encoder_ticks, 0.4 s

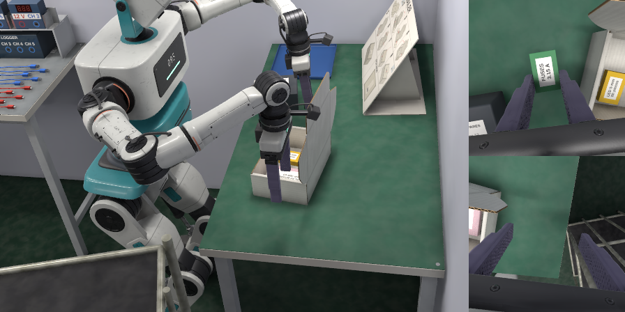R joints 101 46 -84 86 -83 104 -140, 506 -273 190, 0 0 -100, 3 -100 0, 100. L joints 99 43 -93 104 -89 88 -107, 480 181 116, 12 -1 -99, 20 -98 3, 37. Torso joints 303. Base. Camera 814 -1303 1118, -29 73 -61, 95 28 -12
3194,2572,1094,3028,1101,3233,451,100,3172,2532,990,3230,1039,3048,833,37,303,0,0,2048

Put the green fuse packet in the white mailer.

3194,2573,1094,3029,1102,3233,452,100,3153,2330,999,3147,983,2996,764,33,303,0,0,2048
